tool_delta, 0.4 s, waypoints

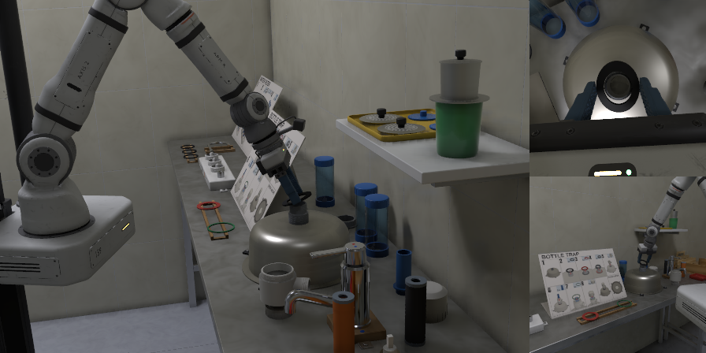R 50 472 1460, 44 90 -4, -11 1 -99, 56. Base. Camera 1450, -1 28 96, 100 5 0

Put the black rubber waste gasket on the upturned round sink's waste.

R496500507500500500499
